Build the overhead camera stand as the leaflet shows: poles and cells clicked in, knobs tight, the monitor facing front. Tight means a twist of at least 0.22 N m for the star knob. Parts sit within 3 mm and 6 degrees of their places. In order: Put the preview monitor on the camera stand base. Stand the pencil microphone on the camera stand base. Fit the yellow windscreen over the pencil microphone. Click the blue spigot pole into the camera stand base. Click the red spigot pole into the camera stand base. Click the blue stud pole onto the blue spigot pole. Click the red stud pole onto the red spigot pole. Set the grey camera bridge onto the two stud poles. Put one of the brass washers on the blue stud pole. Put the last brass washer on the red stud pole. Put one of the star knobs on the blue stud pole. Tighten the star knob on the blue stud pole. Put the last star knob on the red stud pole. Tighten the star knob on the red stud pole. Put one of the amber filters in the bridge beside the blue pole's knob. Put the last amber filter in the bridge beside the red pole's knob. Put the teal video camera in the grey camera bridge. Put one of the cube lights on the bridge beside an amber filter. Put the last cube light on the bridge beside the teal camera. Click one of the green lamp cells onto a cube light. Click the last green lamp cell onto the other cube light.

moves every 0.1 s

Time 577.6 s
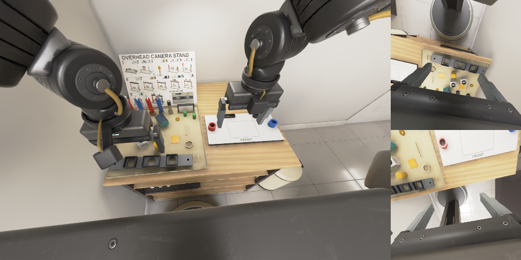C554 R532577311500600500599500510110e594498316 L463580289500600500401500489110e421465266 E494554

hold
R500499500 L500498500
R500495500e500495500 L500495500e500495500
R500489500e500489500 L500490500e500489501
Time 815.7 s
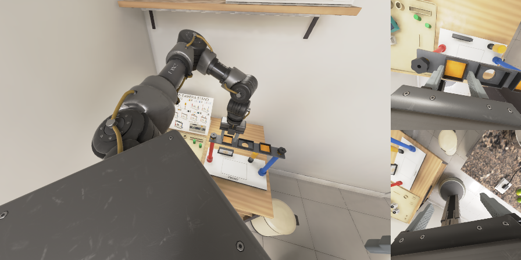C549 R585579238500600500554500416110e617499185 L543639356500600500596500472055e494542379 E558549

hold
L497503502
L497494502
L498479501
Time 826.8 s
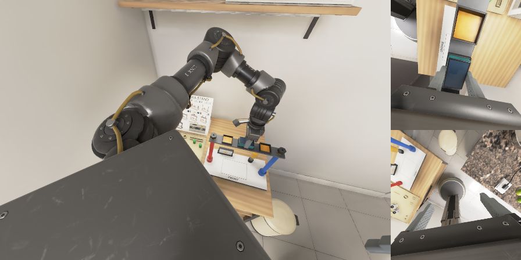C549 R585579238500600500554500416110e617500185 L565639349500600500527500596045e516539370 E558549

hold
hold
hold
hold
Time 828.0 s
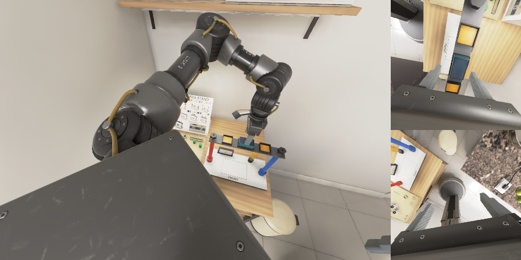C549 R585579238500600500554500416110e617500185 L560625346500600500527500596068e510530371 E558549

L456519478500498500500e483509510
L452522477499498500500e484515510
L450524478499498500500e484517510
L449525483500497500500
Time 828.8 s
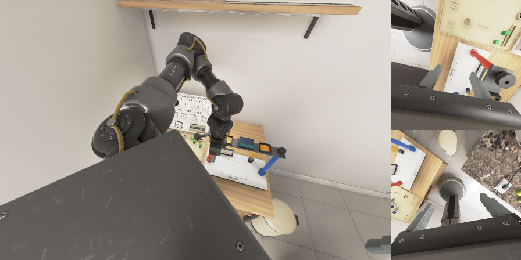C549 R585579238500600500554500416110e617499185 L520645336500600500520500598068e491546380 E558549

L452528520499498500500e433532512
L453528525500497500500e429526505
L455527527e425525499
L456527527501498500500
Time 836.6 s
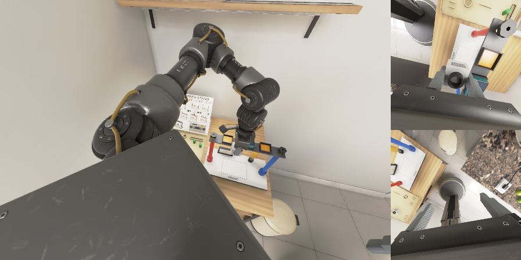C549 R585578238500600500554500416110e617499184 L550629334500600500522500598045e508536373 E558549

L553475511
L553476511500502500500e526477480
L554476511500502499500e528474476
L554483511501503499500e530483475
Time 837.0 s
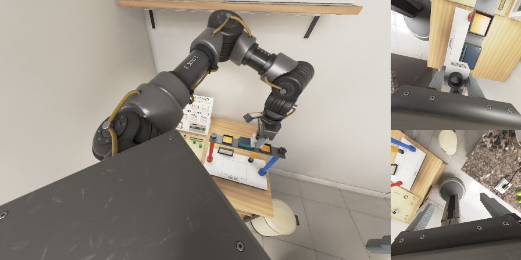C549 R585578238500600500554500416110e617499184 L572620339500600499525501597045e519528365 E558549

L552493511e532496475
L542510510
L529527507500501499500
L515534504
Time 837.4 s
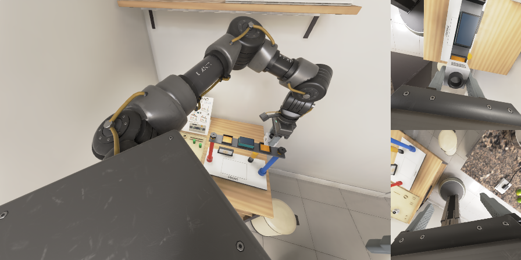C549 R585578238500600500554500416110e617499185 L587625342500600499527501596045e531531357 E558549

L506530503
L500520501
hold
hold
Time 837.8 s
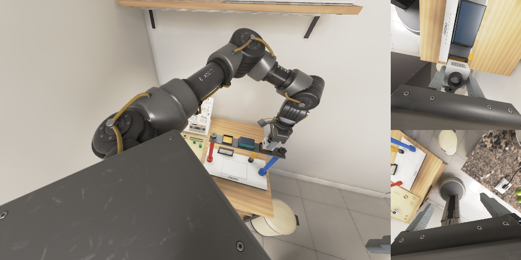C549 R585578238500600500554500416110e617499184 L588632342501600499527500596045e533537356 E558549

hold
hold
L500506501
L499513502
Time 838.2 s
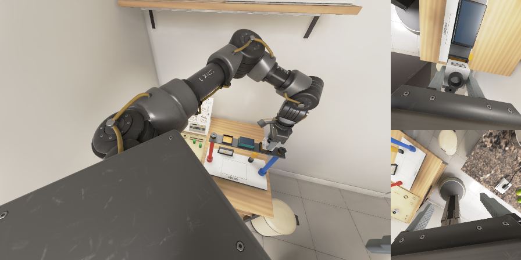C549 R585578238500600500554500416110e617499184 L588633343501600499527500596045e533538357 E558549

L499515501
L500513500501500500500
L500508499
hold
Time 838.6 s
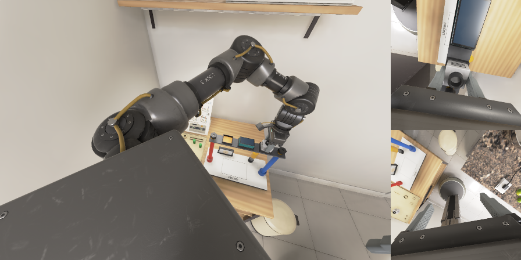C549 R585578238500600500554500416110e617499184 L588638343500600500527500596045e534541356 E558549

hold
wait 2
L500501500500500500515
hold
hold
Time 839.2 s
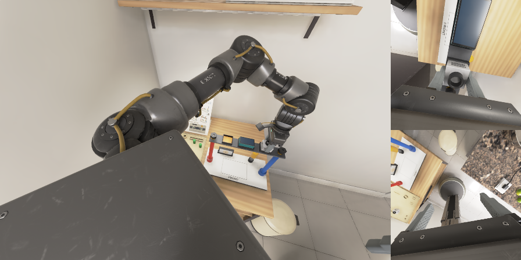C549 R585578238500600500554500416110e617499184 L588638343500600500527500596046e535541356 E558549

hold
hold
hold
L500491500
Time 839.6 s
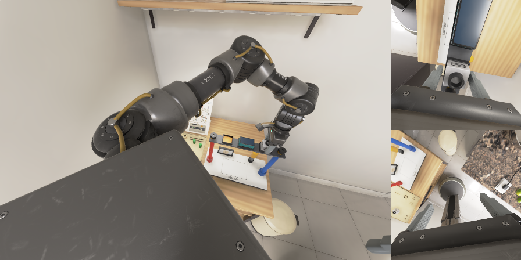C549 R585578238500600500554500416110e617499184 L588638343500600500527500596060e534541356 E558549

L500477500
L500462500
L499453500
L498450499500500500508
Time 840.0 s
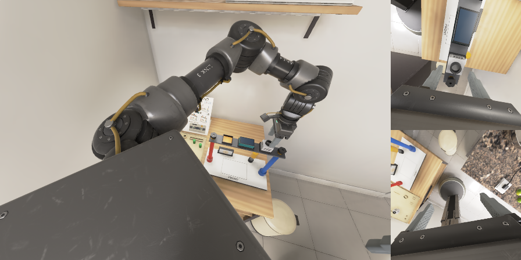C549 R585578238500600500554500416110e617499184 L588622343501600500527499596060e532533356 E558549

L496454498e491468497
L488467496e487469499
L477486493500498501500e483480506
L466506490499497501500e480495514
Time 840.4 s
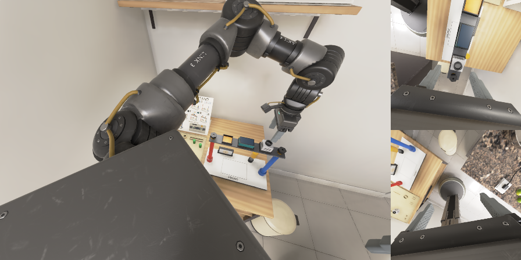C549 R585578238500600500554500416110e617499185 L581611341501600501526499597068e527522357 E558549

L459521487499497500500e479509520
L455529486500497500500
L454531485500497500500
L454531485499496501500
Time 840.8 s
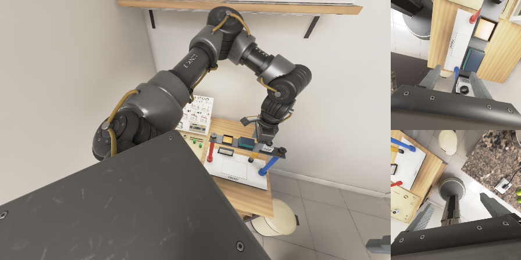C549 R585578237500600500554500416110e617499184 L564623334501600501521499598068e519527365 E558549

L455531485499496501500
L454531487500497500500
L452531490500497500500
L452530494500496500500
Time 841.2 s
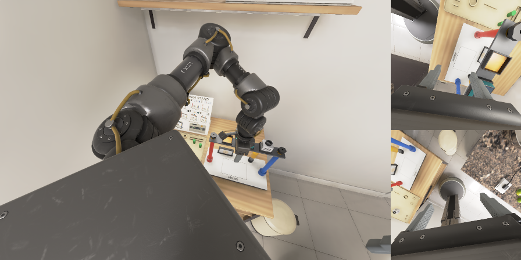C549 R585578238500600500554500416110e617499185 L544636330501600500516499599068e512536371 E558549

L451530497499496501500
L450529500499496501500
L450528503500497500500
L450526506500497500500
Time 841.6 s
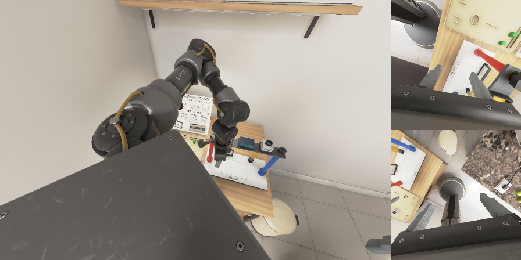C549 R585578238500600500554500416110e617499184 L524647330501600500511500599068e502548377 E558549

L450525510500496500500
L450524513500496500500
L449523517500496500500
L451522519500497500500e424522506
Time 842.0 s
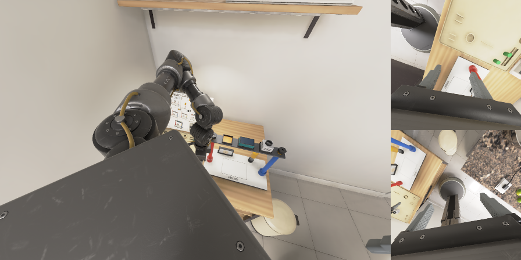C549 R585578238500600500554500416110e617499184 L504657336501600500506500600068e480558382 E558549

L451521521500497501500e418520500
L451520523500496501500e419511493
L451519524500496500500
L452520523501497500500
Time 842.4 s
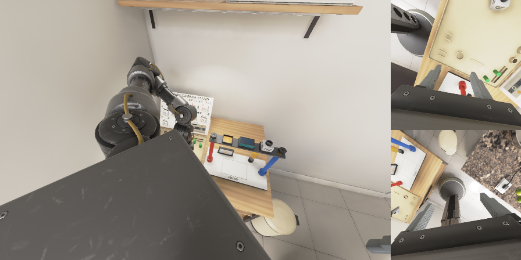C549 R585578237500600500554500416110e617499184 L484666345500600500501500600068e447563380 E558549

L452520523501497500500
L452519523500497500500
L452519524500496499500
L452519523500496499500
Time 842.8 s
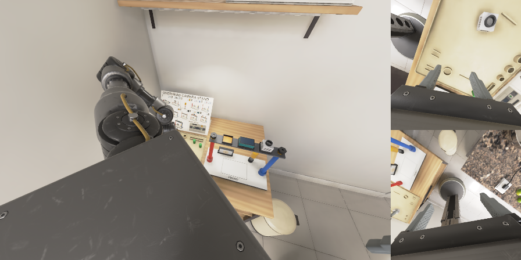C549 R585578238500600500554500416110e617499184 L464674355500600500496500600068e424560371 E558549

L452519523500497500500
L452519523500497500500
L452520523500496500500e488493493
L454519523e495496498
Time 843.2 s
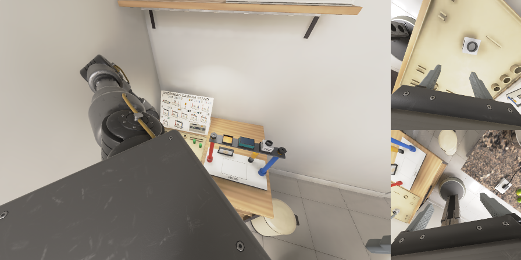C549 R585578238500600500554500416110e617499184 L444682364500600499491501600068e415557366 E558549

L456518522501497500500e500498502
L465518517501497500500
L478519510
L490516505
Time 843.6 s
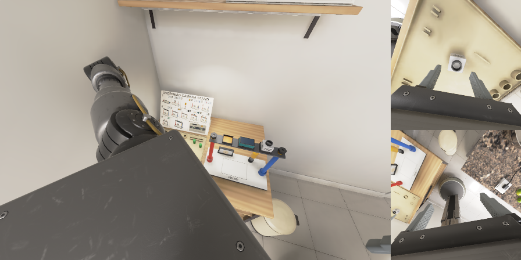C549 R585578238500600500554500416110e617499184 L432690370500600500488500599068e417558367 E558549

hold
L500502500
hold
hold
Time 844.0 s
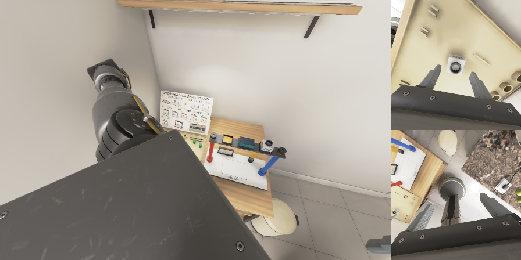C549 R585578238500600500554500416110e617499184 L431691370500600500488500599068e419560368 E558549

L500510499
L500521499500499500500
L501526499
L500523499
